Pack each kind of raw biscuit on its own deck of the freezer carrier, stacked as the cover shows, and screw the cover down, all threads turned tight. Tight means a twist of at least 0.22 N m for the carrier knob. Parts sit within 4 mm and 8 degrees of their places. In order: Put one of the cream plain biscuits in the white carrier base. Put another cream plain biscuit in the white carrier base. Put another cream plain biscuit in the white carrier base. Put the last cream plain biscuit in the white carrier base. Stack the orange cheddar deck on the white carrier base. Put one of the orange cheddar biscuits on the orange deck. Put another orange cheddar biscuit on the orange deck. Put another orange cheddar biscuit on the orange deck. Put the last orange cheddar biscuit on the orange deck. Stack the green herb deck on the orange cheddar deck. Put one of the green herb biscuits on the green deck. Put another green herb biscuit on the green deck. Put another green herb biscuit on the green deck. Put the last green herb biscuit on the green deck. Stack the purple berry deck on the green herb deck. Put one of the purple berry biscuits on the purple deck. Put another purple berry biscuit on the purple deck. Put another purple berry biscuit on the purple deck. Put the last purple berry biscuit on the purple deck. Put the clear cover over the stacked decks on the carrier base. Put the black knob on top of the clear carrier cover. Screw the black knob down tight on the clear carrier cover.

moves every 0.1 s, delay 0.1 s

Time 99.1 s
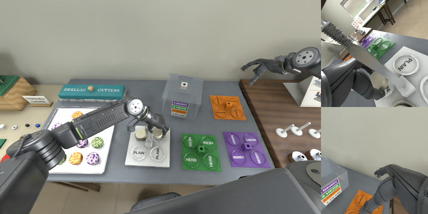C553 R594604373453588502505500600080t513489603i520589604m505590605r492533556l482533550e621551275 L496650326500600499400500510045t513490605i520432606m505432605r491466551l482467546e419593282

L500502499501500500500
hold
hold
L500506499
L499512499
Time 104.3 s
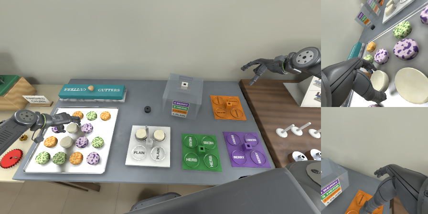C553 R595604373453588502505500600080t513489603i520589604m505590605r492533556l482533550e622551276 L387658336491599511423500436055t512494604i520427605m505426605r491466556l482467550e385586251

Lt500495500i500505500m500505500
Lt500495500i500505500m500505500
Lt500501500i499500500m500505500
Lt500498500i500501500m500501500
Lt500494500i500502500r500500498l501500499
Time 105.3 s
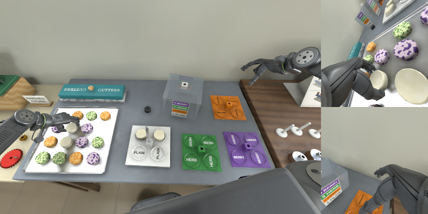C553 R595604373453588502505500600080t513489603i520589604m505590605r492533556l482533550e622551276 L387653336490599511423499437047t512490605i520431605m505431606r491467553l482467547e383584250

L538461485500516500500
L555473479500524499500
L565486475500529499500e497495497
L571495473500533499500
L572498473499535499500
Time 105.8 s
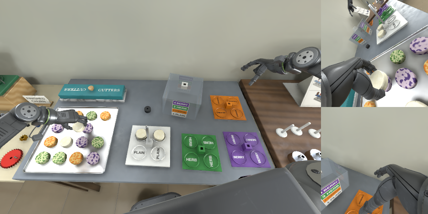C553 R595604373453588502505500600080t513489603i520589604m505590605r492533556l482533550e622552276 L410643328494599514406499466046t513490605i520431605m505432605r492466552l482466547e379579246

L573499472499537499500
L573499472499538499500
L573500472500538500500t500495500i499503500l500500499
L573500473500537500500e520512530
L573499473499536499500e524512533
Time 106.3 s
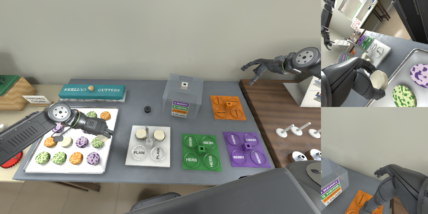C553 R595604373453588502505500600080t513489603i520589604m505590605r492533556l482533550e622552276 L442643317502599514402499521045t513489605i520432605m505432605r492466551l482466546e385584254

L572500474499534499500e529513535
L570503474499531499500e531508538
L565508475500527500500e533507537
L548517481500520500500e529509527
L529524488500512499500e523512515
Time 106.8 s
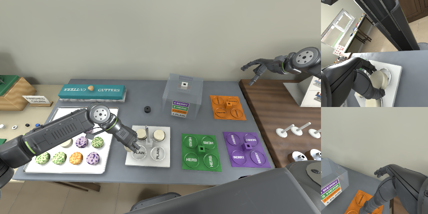C553 R595604373453588502505500600080t513489603i520589604m505590605r492533556l482533550e622551276 L471646306507599511421499561045t513489605i519432605m505432605r492466551l482466546e397588269

L513520494e514510506
L504510497500502499500
L500503498
Lt499496499m500502500
hold
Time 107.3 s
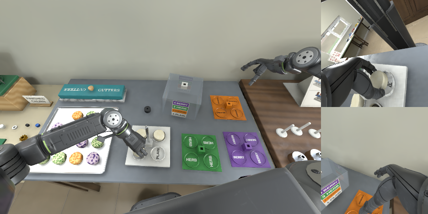C553 R595604373453588502505500600080t513489603i520589604m505590605r492533556l482533550e622551276 L475651305509599510424500565044t513489605i519432605m505432605r492466551l482466546e401590271

L500500499
L499506499
L499511498
L499513498
L499511499
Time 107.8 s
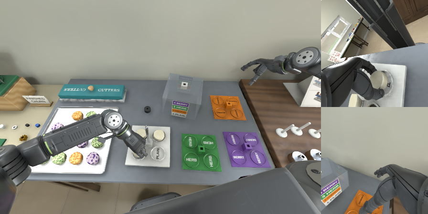C553 R594604373453588502505500600080t513489603i520589604m505590605r492533556l482533550e622551276 L475654305509599510424500565044t512488604i519432605m505432605r492466551l482466546e401592270

hold
L499503499i501503500m500502500
hold
hold
L499499499t500498500i500501500m500501500
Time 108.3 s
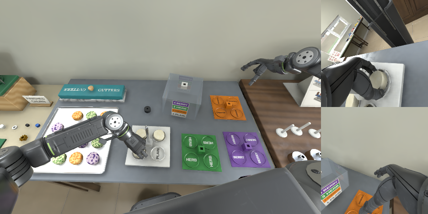C553 R594604373453588502505500600080t513489603i520589604m505590605r492533556l482533550e622551276 L474656305509599510424500565043t512488604i520433606m505433605r492466551l482466546e402593270

Lt500499500i499500500m500499500
L500498499t500501500i499498500
L500498499t500502500i499498500m500498500
L500494499t500503500i500497500m500497500
L499488499t500503500i500497500m500497500
L497477499t501508500i500492500m500492500r500500502l500500501
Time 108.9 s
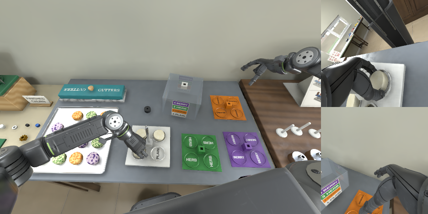C553 R594604373453588502505500600080t513489603i520589604m505590605r492533556l482533550e622551276 L475654305509599511424500565049t512491604i519429606m505429605r492466551l482466546e401592270

L493468499500498500500t501513500i500488500m500488500
L476466502500491500500
L457471504500483500500r500500502l500500501
L441482507500476500500l500500501
L433493508500471500500r500500502l500500501e462481459
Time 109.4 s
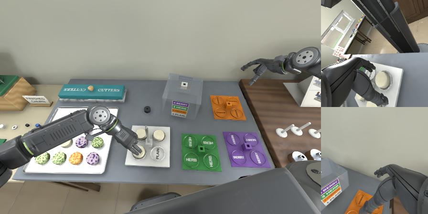C553 R594604373453588502505500600080t513489603i520589604m505590605r492533556l482533550e622551275 L462642307507599512414500551074t512504604i519418606m505418605r492466554l481466547e390585263

L429500508500468500500l500500501e466481457
L429502508500466500500
L430502508500465500500l501501502
L430503509500464500500
L430503509500464500500
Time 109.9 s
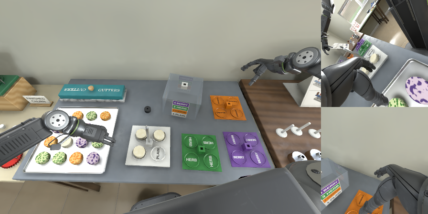C553 R595604373453588502505500600080t513489603i520589604m505590605r492533556l482533550e622552276 L432642311501599514400500502074t512504604i519418606m505418605r492466555l482467549e378578244

L430503509501464501500
L429503509501465501500
L429503509501467501500
L430505508500470500500
L435509508500474500500e498496493
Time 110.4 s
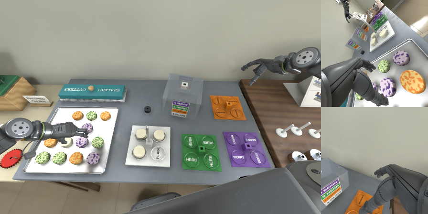C553 R595604373453588502505500600080t513489603i520589604m505590605r492533556l482533550e622552276 L401644315494599512412500452074t512504604i519418606m505418605r492466555l482467550e374573233

L451516506500481500500e500500501
L469521504501488501500e502505505
L485517501501494501500e503508503
Le502505502
L499502499500499501500
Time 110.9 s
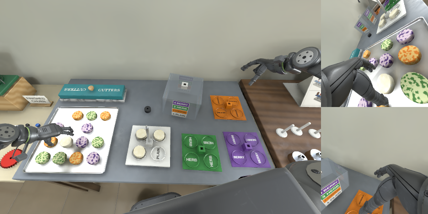C553 R595604373453588502505500600080t513489603i520589604m505590605r492533556l482533550e622552276 L387651317491599511423500437074t512504604i519418606m505418605r492466555l482467550e375574233

hold
hold
hold
L500507499t500496500i500502500m500503500
L500515499t500494500i500504500m500505500
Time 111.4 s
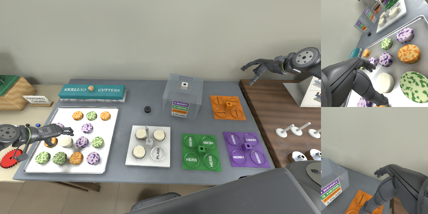C553 R595604373453588502505500600080t513489603i520589604m505590605r492533556l482533550e622552276 L387651317491599511423500436073t513504604i519418606m505418605r492466555l482467550e375574233

L500520499t500494500m500505500
L500519499t500494500i501504500m500505500
L500513499t500494500i501504500m500505500
Lt500494500m500505500
Lt500494500i500504500m500505500
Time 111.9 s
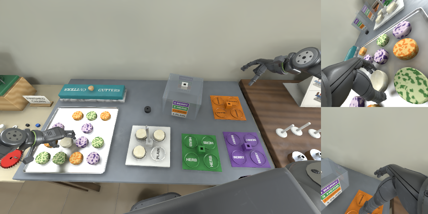C553 R595604373453588502505500600080t513489603i520589604m505590605r492533556l482533550e622552276 L387658317491599511423500436057t513494604i520425606m505426605r492466555l482467550e377578235

Lt500495500i500504500m500505500
Lt500495500m500505500
Lt500500501i500504500m500505500
Li500504500m500499500
Li500504500m500499500
Lt500502500i500504500
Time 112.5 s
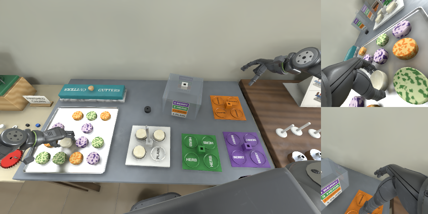C553 R595604373453588502505500600080t513489603i520589604m505590605r492533556l482533550e622552276 L387658317491599511423500436050t513492605i520430606m505429605r492466555l482467550e376578235

L500497499t500498500i500501500m500503500
L500485499t500496500r500500498l500500498
L504470498
L521461494500501499500r500500497
L540460489i499502499m500502499l500500498
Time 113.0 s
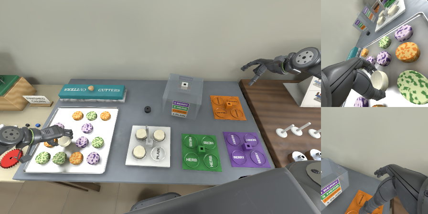C553 R595604373453588502505500600080t513489603i520589604m505590605r492533556l482533550e622552276 L389650317491599511423500437048t512492605i520431606m505431605r492466553l482467548e375574232

L557472484r500500498
L567484483500501500500
L573494481500502499500i500501500m500502500
L575498481
L575499481500502499500t500497499
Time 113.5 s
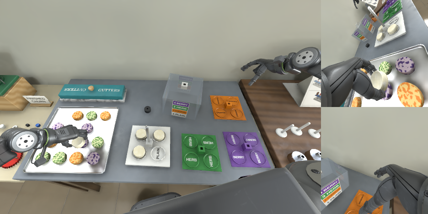C553 R595604373453588502505500600080t513489603i520589604m505590605r492533556l482533550e622552276 L417643310491599511421499438048t512492605i520431605m505432605r492466552l482467546e373571230

L574499481500502499500e507518515
L573498481500502499500
L573498481500502499500t500496500i500503500m500503500
L573499481
L573499481501502499500
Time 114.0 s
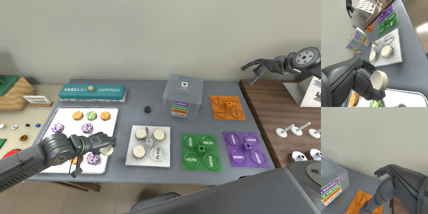C553 R595604373453588502505500600080t513489603i520589604m505590605r492533556l482533550e622552276 L449643302491599511420499440046t513491605i520432605m505433605r492466552l482467546e379582238

L573499482t500495500m500503500r500499499
L573498483500502499500
L574498486
L572499491500502500500e553540535
L564501507e554530538
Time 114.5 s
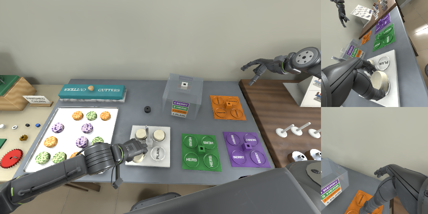C553 R595604373453588502505500600080t513489603i520589604m505590605r492533556l482533550e622552276 L482643296492599511418500442045t513491605i520432605m505433606r492465551l482467546e396602251

L552505522
L533516525501501499500
L516525517
L503522507
hold
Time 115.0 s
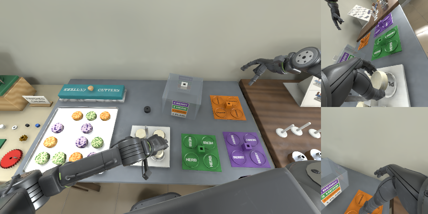C553 R594604373453588502505500600080t513489603i520589604m505590605r492533556l482533550e621551275 L496649304492599512417500444045t513490605i520433605m505433606r492465551l482467546e410608259

L498504499
L499501500500500500500
L499500500
hold
L499500499
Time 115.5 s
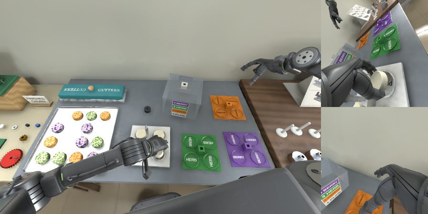C553 R594604373453588502505500600080t513489603i520589604m505590605r492533556l482533550e621552276 L496651304492599512417500444045t513490605i520433605m505433606r492465551l482467546e410608259

L499505499
L500511499t500495499i500503500m500503499
L500513499
L499512499
hold
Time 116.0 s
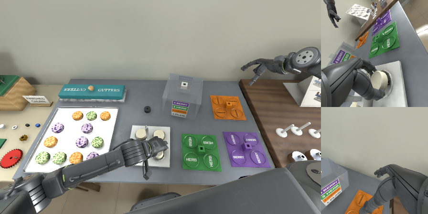C553 R594604373453588502505500600080t513489603i520589604m505590605r492533556l482533550e622552276 L496655304492599512417500444044t513490604i520433605m505434605r492465551l482467546e411609258

L499503499
hold
hold
hold
hold
R499511499t500503501i500495501m500497500 L499499499t500497500i500501500
